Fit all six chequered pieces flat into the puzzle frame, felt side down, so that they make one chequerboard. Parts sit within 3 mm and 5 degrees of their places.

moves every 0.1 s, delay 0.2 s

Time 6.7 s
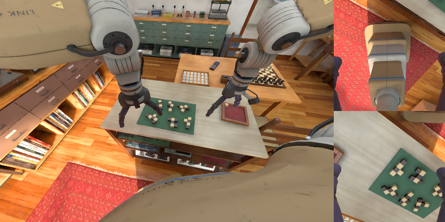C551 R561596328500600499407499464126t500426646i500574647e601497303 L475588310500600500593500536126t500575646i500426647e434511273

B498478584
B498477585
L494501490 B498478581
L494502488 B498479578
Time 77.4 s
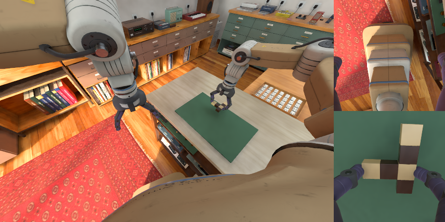C552 R580628359500600501553500415064t500459646i500539646e603536313 L473587306500600500593500536126t500575646i500426647e428509269

R538500467499538500500
R537500466499537500500
R538500464499538500500
R538500464499538500500
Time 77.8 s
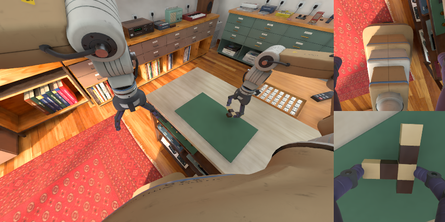C552 R597628347500600500501500400064t500459646i500539646e618538299 L473587306500600500593500536126t500575646i500426647e428509270

R536500465499538500500
R535500464499538500500
R535499463499538500500
R535499462499538500500
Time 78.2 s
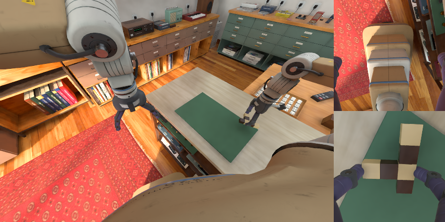C552 R613628333500600500449500414064t500459646i500539646e628539283 L473587306500600500593500536126t500575646i500426647e427509270

R533500463499537500500
R533501462499537500500e506495476
R533500461500538500500e504488478
R533499461500538499500e502485481
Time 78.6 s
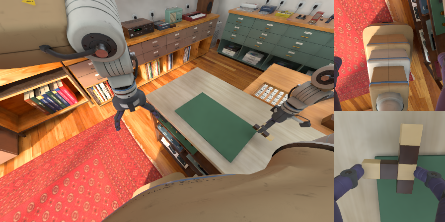C552 R628628319499600499411499454064t500459646i500539646e633539266 L473587306500600500593500536126t500575646i500426647e427509270

R532499461500537500500
R533500460499537500500
R532499459500538500500
R531500458500538500500
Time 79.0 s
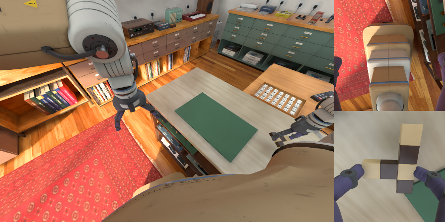C552 R643628303499600500400499506064t500459646i500539646e634534252 L473587306500600500593500536126t500575646i500426647e427509270

R531500457500538500500
R530501458500537500500
R526502461500534499500e500509497
R523503464500531499500e501511501
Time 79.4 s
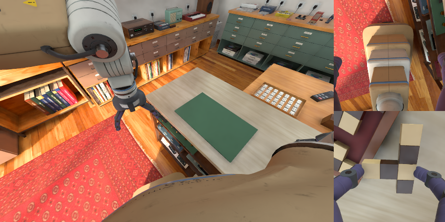C552 R656628287499600500418499557064t500459646i500539646e633533240 L472587306500600500593500536126t500575646i500426647e427509270

R515505473499523500500e503511509
R509506481499515500500
R503506491500507500500
R499504496
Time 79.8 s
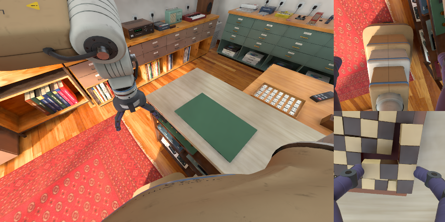C552 R664630276500600500442500582064t500459646i500539646e632536235 L472587306500600500593500536126t500575646i500426647e427509271

hold
hold
hold
R497502498499500502500
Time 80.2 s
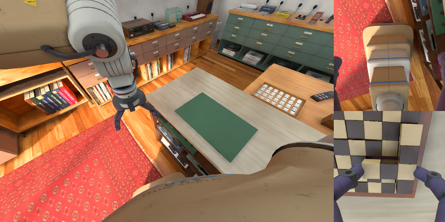C552 R665631275500600500444500583064t500459646i500539646e632536234 L472587306500600500593500536126t500575646i500426647e427509270

R497503498498501504500
R497504499498501504500
R496504499
R496505498
R496505497
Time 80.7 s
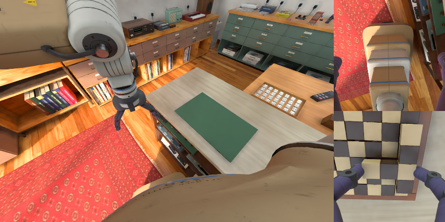C552 R665632276496600498444500583064t500459646i500539646e633537238 L472587306500600500593500536126t500575646i500426647e427509270

R496504497
R496504498
R496504498
hold
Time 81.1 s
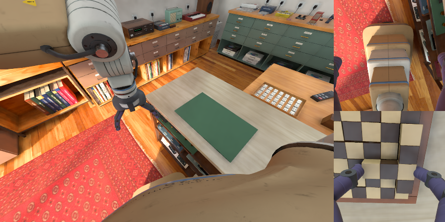C552 R665634276496600498444500583064t500459645i500539646e633538239 L472587306500600500593500536126t500575646i500426647e427509270

hold
hold
R496501498500500501500t500517497i500475495
Rt500499500i500499500
Rt500498500i500502500
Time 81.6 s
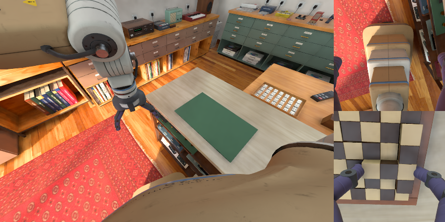C552 R665634276496600498444500583064t500459645i500540646e633538239 L472587306500600500593500536126t500575646i500426647e427509270

Rt500496500i500504500
Rt500496500i500505500
Rt500496500i500505500
R496500497i500503500
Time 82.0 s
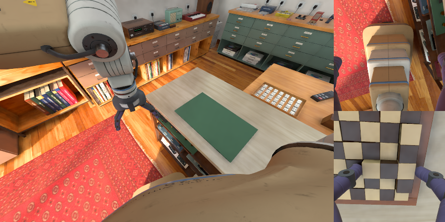C552 R665634276496600497444500583072t500455645i500544646e633538239 L472587306500600500593500536126t500575646i500426647e427509270

Rt500498501i500501500
R496497497t500500501
R497491498t500501500
R496482495500500500500t500502500
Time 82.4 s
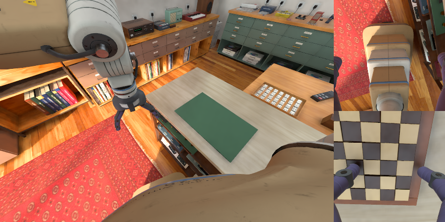C552 R665634276496600498444500583078t500452646i500546646e633537239 L472587306500600500593500536126t500575646i500426647e427509270

R494473491e501481510
R490467483e499473505
R486466474e495472495
R484470469e493474492
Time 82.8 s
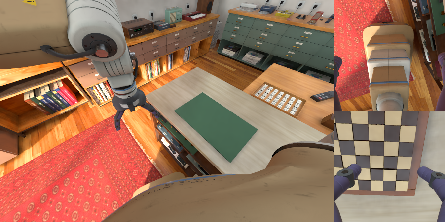C552 R664623273496600497444500583076t500453646i500546646e631529234 L472587306500600500593500536126t500575646i500426647e427509270

R484478468e493481492
R487487474e496490497
R492494483
R495498490
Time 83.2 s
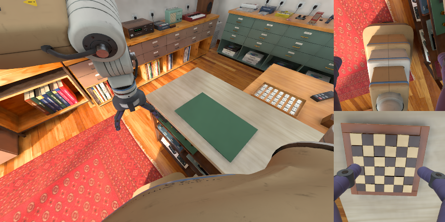C552 R659614262496600498444500583076t500453646i500546646e625519224 L473587306500600500593500536126t500575646i500426647e428509271

hold
R498500497500500500500
R498500498
hold
hold
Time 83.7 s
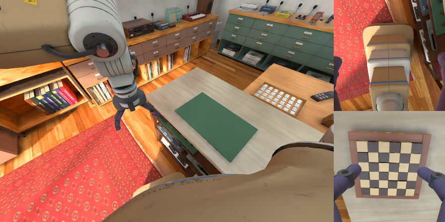C552 R658613259496600497444500583076t500453646i500546646e624518222 L473587306500600500593500536126t500575646i500426647e428509270

hold
hold
hold
hold
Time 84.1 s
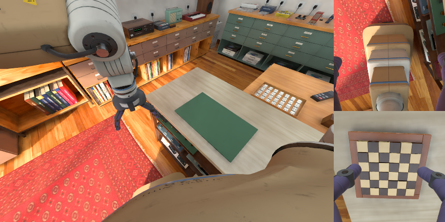C552 R658613259496600497444500583076t500453646i500546646e624518222 L473587306500600500593500536126t500575646i500426647e428509270

hold
hold
hold
hold
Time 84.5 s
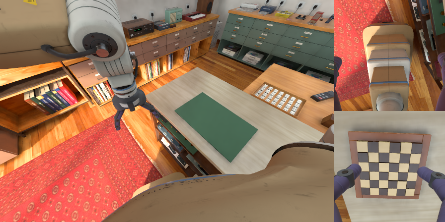C552 R658613259496600497444500583076t500453646i500546646e624518222 L473587306500600500593500536126t500575646i500426647e428509270

done
